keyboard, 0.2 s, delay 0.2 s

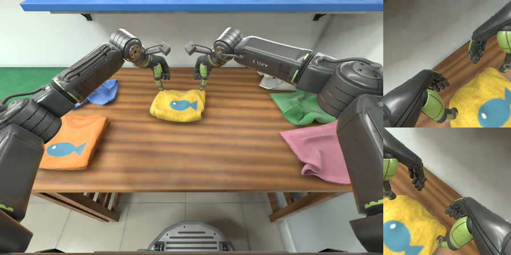R 32 401 550, -17 99 -4, -22 0 98, 56, tips 15 11 124, 21 82 125, 4 82 125, -13 83 122, -28 84 109. L -109 402 550, 18 98 -3, -20 1 -98, 55, tips 15 -12 124, 21 -82 125, 4 -82 125, -13 -82 121, -28 -84 109. Base. Head 0 52. Camera 488, 0 78 62, 100 0 0

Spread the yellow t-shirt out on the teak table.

R> f13 w3 x1 L> d1 f12 w3
